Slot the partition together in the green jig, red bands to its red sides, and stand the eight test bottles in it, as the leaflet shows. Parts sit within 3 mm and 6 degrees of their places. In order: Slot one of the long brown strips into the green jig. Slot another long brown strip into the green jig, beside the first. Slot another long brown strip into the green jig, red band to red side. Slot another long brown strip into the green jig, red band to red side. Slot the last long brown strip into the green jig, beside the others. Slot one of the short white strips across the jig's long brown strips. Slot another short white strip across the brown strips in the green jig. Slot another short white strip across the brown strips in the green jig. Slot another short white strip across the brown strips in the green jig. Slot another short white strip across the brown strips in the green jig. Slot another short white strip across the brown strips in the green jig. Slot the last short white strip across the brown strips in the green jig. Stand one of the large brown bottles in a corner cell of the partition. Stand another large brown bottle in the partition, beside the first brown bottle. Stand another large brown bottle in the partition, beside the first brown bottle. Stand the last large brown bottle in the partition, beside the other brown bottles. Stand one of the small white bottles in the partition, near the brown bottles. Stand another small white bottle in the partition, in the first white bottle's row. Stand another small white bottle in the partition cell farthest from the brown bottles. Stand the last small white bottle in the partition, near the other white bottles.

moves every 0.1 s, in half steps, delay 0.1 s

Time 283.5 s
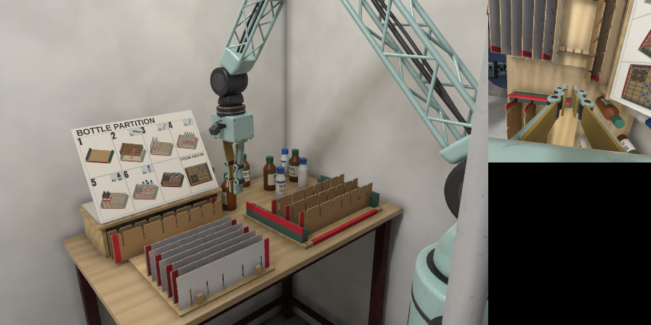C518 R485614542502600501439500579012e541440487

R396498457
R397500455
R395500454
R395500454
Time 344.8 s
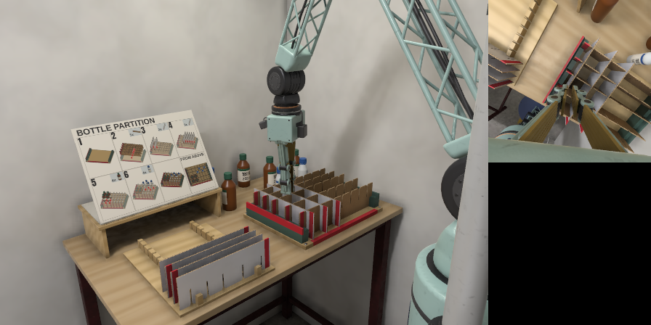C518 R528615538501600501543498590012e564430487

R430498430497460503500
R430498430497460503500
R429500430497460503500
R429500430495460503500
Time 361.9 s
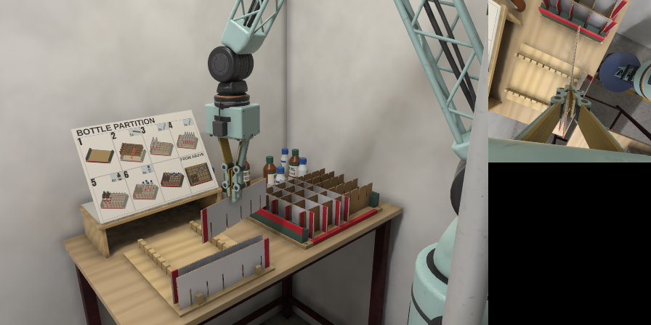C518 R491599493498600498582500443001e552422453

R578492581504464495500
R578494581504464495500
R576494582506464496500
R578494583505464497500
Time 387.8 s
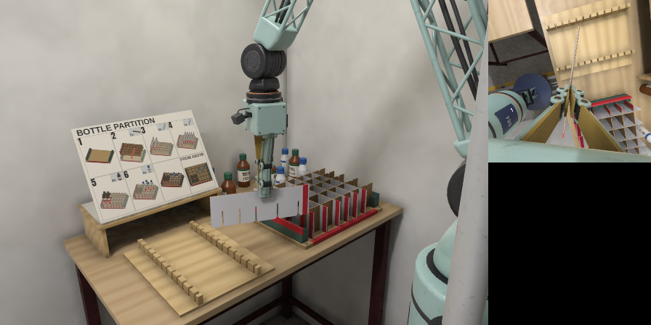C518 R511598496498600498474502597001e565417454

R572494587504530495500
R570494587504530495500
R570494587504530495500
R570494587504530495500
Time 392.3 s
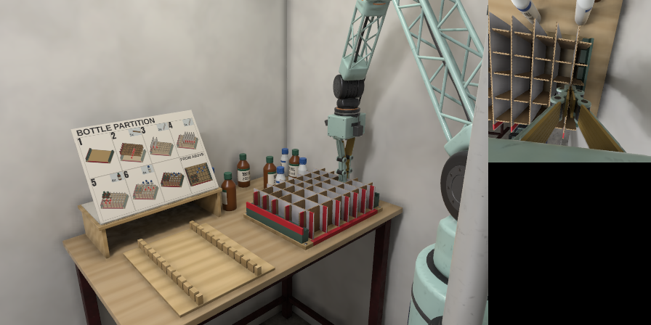C518 R588628591500600500578500562001e597447523

R500500500
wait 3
R500500500500500500510
R500500500500500500506
hold
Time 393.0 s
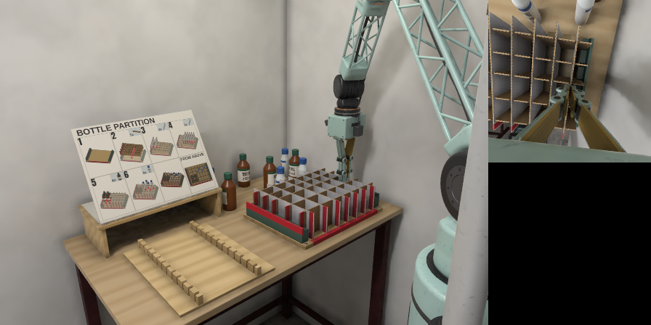C518 R588628591500600500578500562010e597447523

hold
hold
hold
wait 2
R500480500
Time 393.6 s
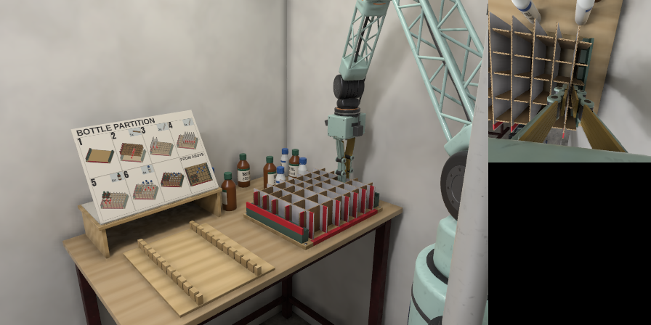C518 R588628591500600500578500562012e597447523

R499460502500500500536
R492446504
R481448513
R453454527
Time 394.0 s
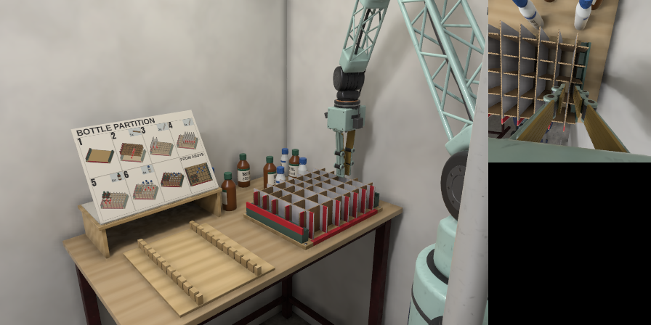C518 R587620591500600501578500562031e598443519

R428460544
R411472552
R405478557
R401480557
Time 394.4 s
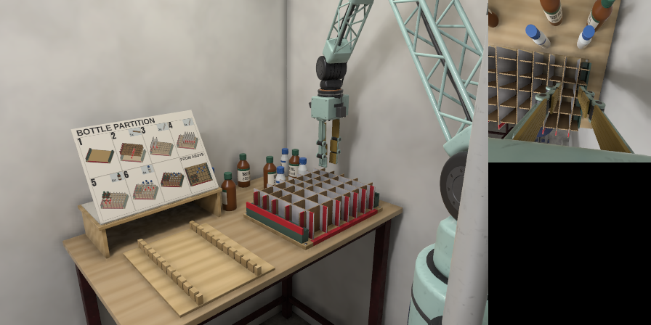C518 R572611600501600500578500562048e591443518

R402482560
R402482560
R402482560
R401482557
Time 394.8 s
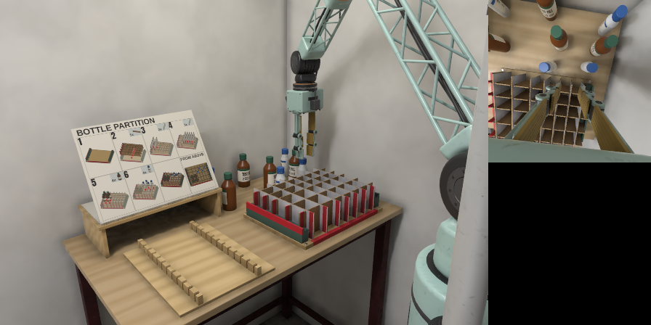C518 R552607613501600499578500562048e580450523

R403482558
R403486558
R407492557
R418506549
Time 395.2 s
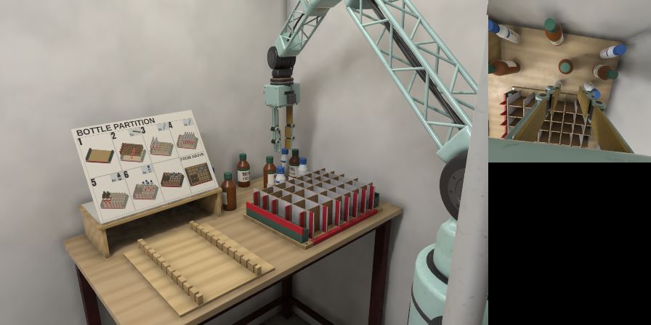C518 R532603625501600499578500562048e569459529

R439518537
R468530521
R489532507
R499522502
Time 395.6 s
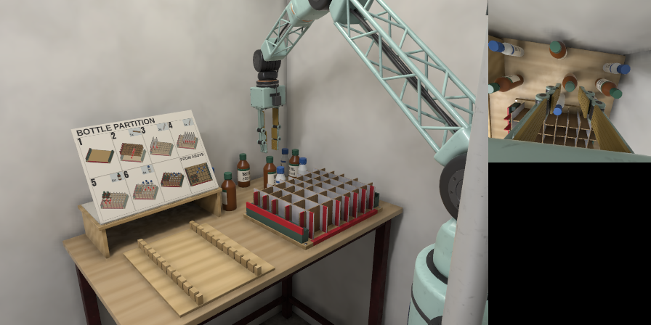C518 R521607631501600499578500562048e561469535

R502510501
hold
hold
hold
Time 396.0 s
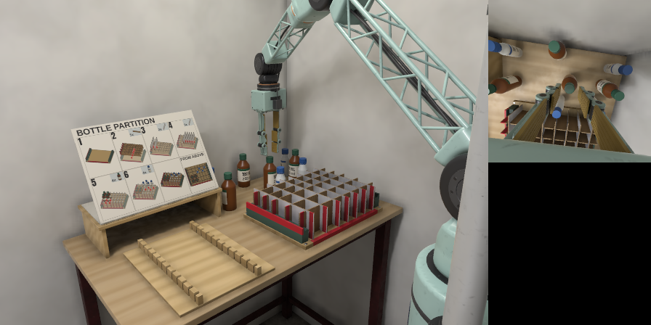C518 R521609631500600500578500562048e562470535

R500512500
R500524500
R500532500
R500530500
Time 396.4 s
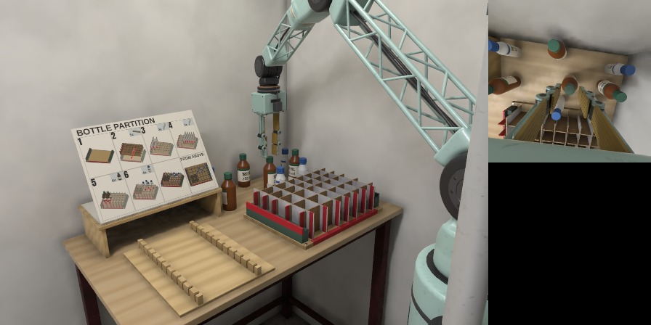C518 R521612631500600500578500562048e561470536

R500526500
R500520500
R500510500
hold
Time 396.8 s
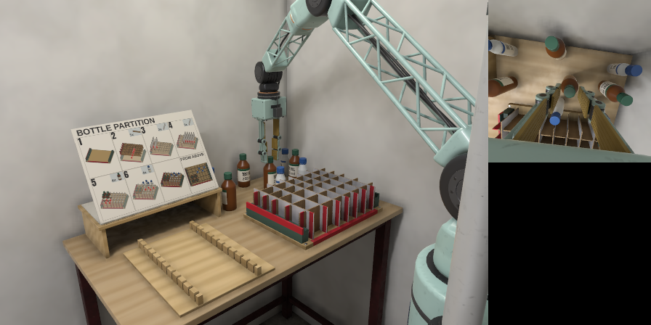C518 R521617631500600500578500562048e561473537

hold
R500500500500500500472
hold
hold
hold
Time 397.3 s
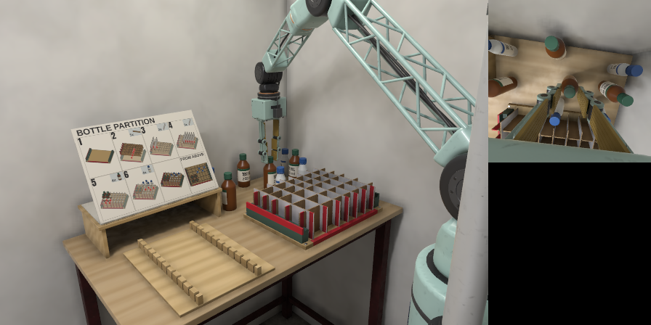C518 R521617631500600500578500562037e561473537

hold
hold
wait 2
R500482500
R499464497
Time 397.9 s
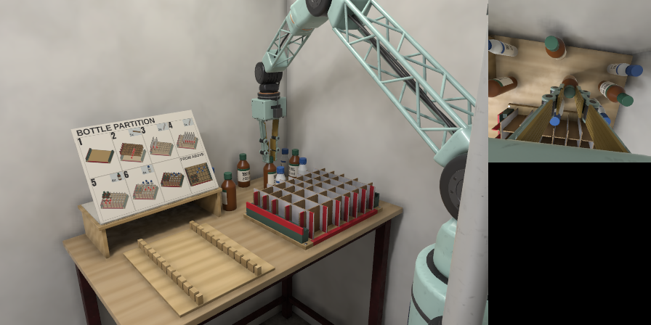C518 R521617631500600500578500562028e561473537

R491446484
R481442468
R470438446
R461434426
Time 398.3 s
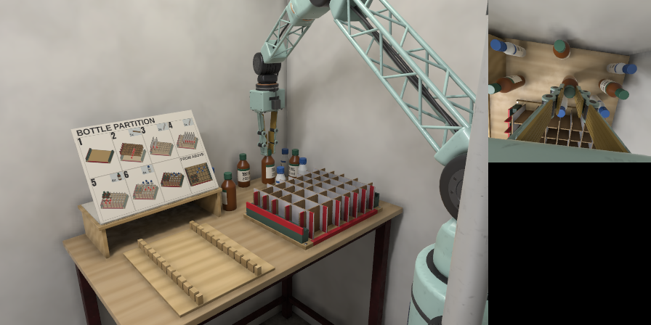C518 R518607627500600501578500562028e561467533

R460438413
R463442408
R469446403
R472446400
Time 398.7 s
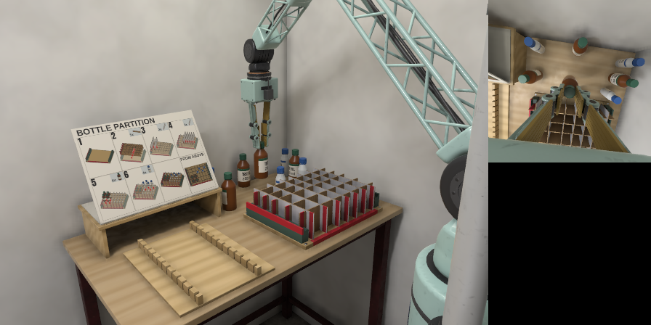C518 R510594609500600502578499562028e559453518

R482450397
R491452396
R501456395
R510458394
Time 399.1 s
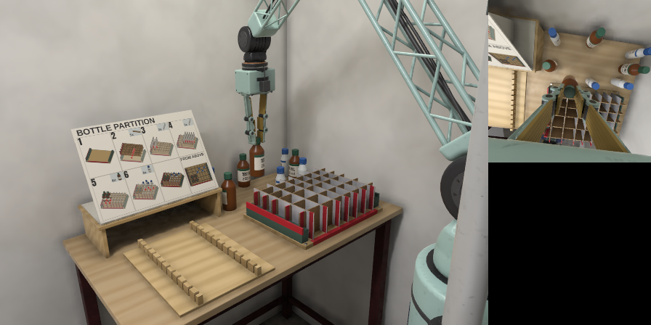C518 R507584587500600502578499562028e560440502

R525464394
R537470396
R549476398
R558480403
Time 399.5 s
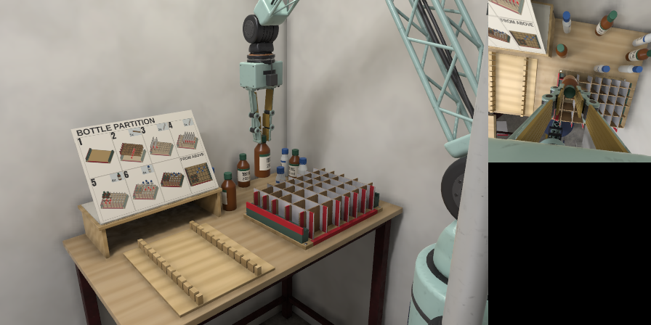C518 R512578565499600502578499562028e566428484

R568484409
R577490416
R584500420
R585508427
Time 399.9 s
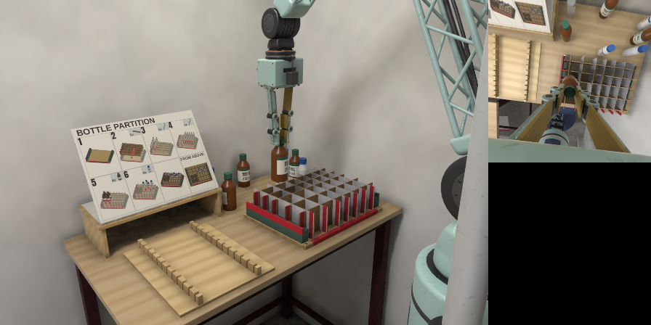C518 R527575546499600502578500562028e577418469

R582516439
R572526450
R546538471
R521546488
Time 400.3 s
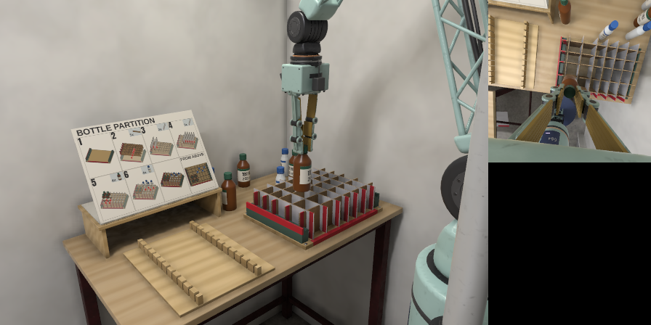C518 R542580534498600501578501562028e586414460

R505544497
R500536500
R500518500
R502506501
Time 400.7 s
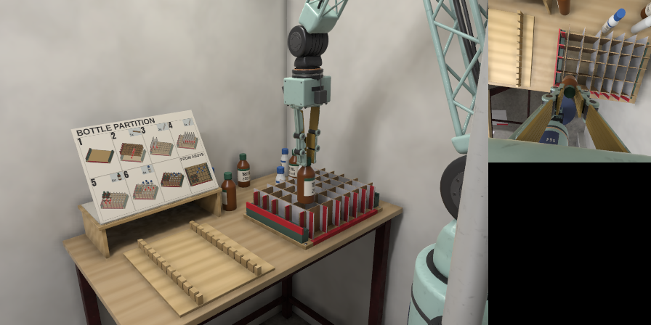C518 R544589533500600500578500562028e583416465

hold
hold
hold
R498504499
R498512499
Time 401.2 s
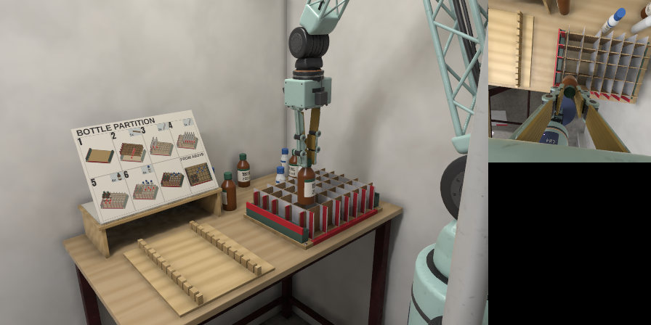C518 R544589533500600500578500562028e583416466

R500518500
R500520500
R500526500
R500534500
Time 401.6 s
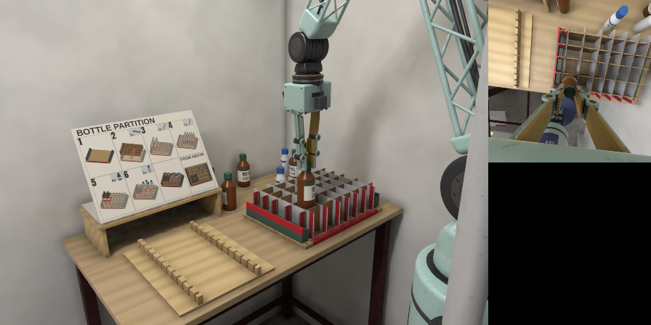C518 R544593533500600500578500562028e582417468

R501544498
R501552498
R500554500
R500550500
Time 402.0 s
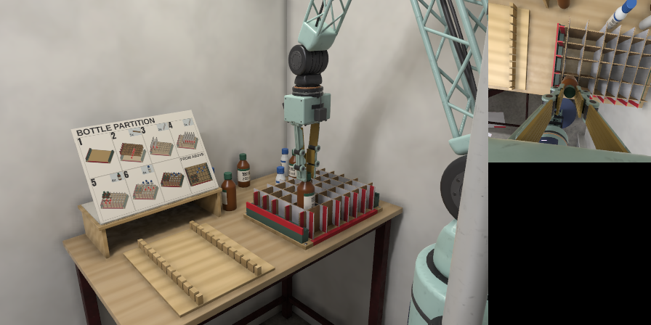C518 R544602533500600500578500562028e578420475

R500542500
R500532500
R500520500
R501510498
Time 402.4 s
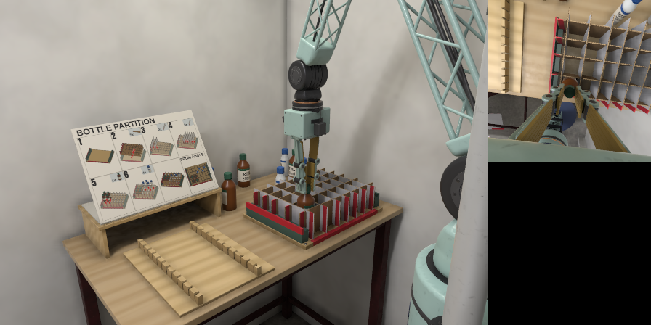C518 R544612533500600500578500562028e573425482

R500504500
R500502500
R500502500
hold
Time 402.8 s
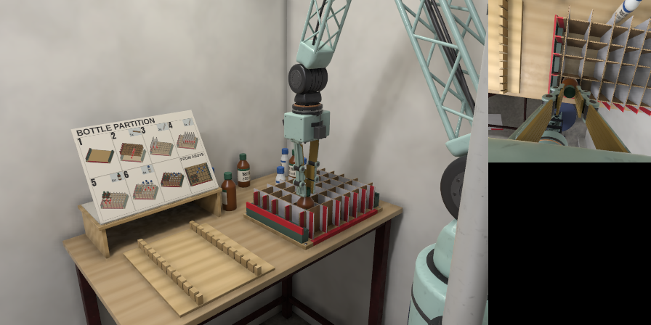C518 R544613533500600500578500562028e573426484

hold
R500498500
hold
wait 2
R500500500500500500512
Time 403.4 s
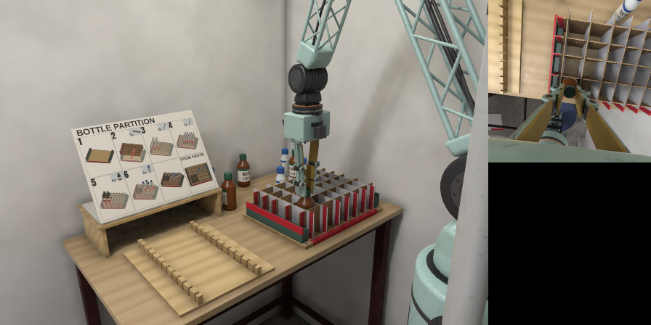C518 R544613533500600500578500562028e572426484

hold
hold
hold
hold
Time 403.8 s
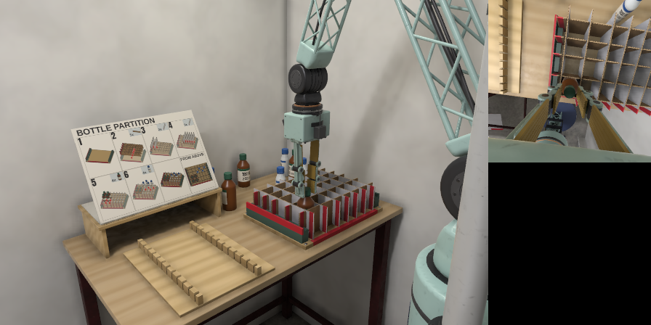C518 R544613533500600500578500562041e572426484

hold
R500482500
R497464501500500500507
R485454512500494500500
R468460527500488500500
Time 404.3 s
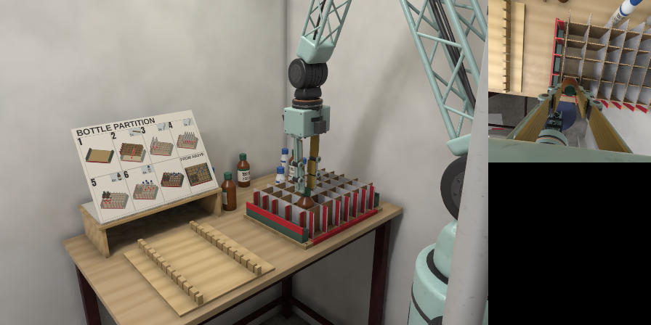C518 R543608533500600500578500563042e574424481

R444472547498480499500
R425482561498474499500
R411492571500470500500
R411496571500470500500
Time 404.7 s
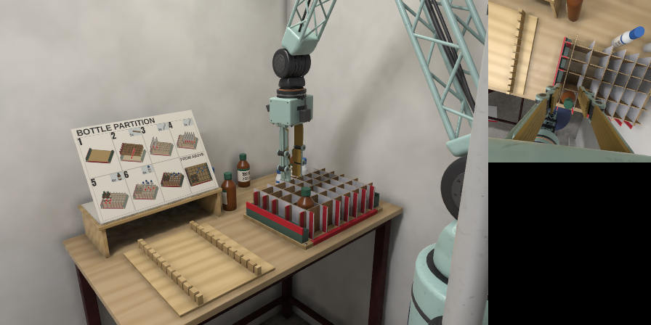C518 R531603544501600499567500574048e571425481

R411496571501470503500
R408498573501470503500
R411498571503468503500
R408500573503468503500
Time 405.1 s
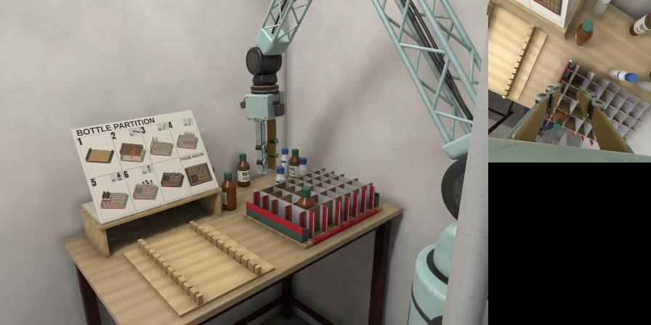C518 R512601559502600498549501587048e561433490

R410500573503470503500
R410498573503470503500
R410502573503468505500
R413506570503470505500
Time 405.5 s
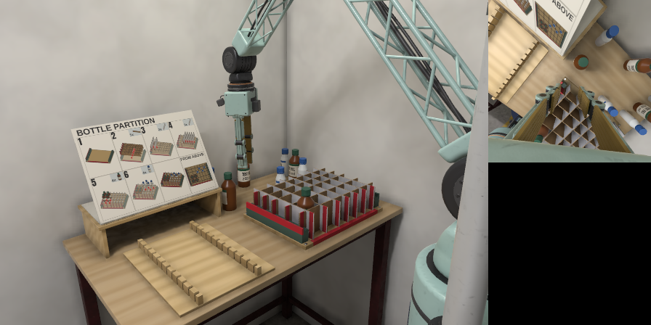C518 R494601574502600498528501596048e550443499

R427520560503476503500
R445530545505482504500
R468536525505488504500
R489532509
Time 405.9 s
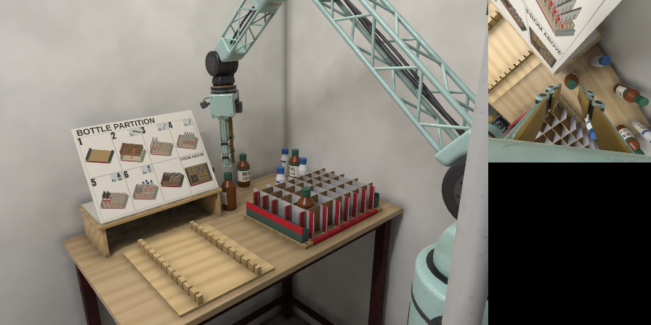C518 R480605585502600498512501599048e540455508

R497522501
hold
hold
hold
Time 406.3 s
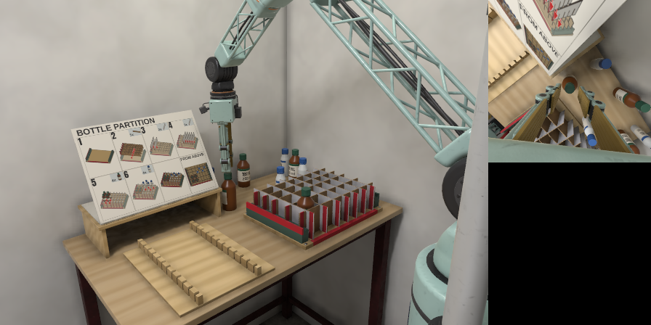C518 R479609586501600500511500599048e539457509

R500512500
R500526500
R500534500
R500530500
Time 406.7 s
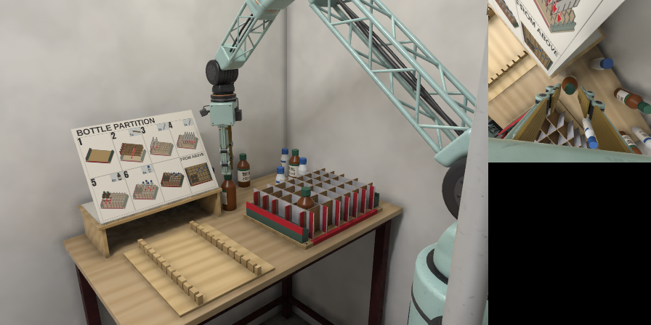C518 R479612586501600500511500599048e538458510

R500524500
R500522500
hold
R500504500
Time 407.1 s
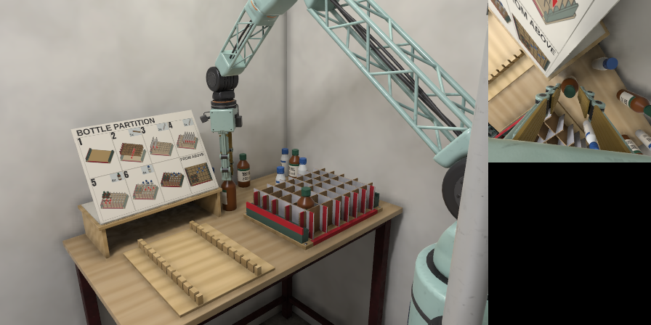C518 R479617586501600500511500599048e537461512

hold
R500500500499500502472
hold
R500500500500500500500
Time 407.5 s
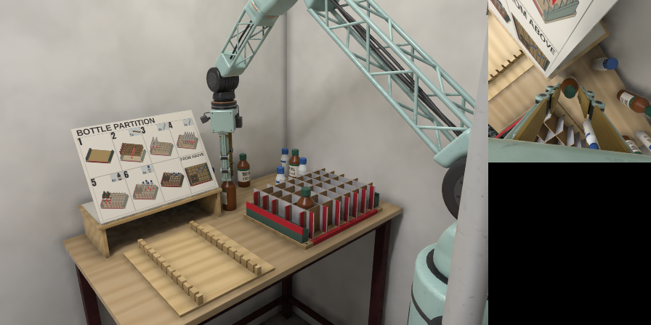C518 R479617586500600500511500599048e537461512

R500500500
hold
hold
hold
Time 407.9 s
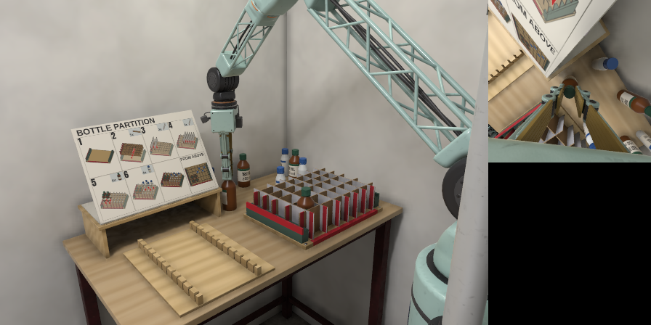C518 R479617586500600500511500599028e537461512

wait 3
R500482500
R500462500
R500434500
R500420500
R501414498
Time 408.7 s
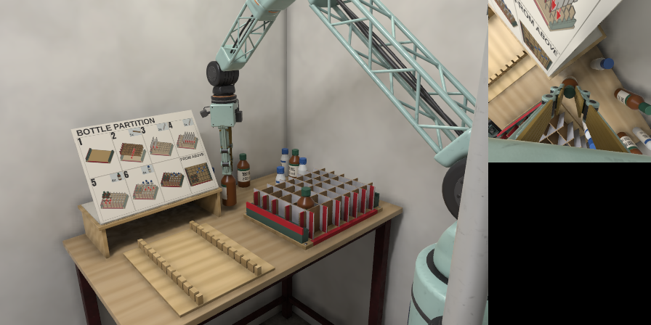C518 R479610586500600500511500599028e539457510

R506422496
R525434487
R549440474
R570444462
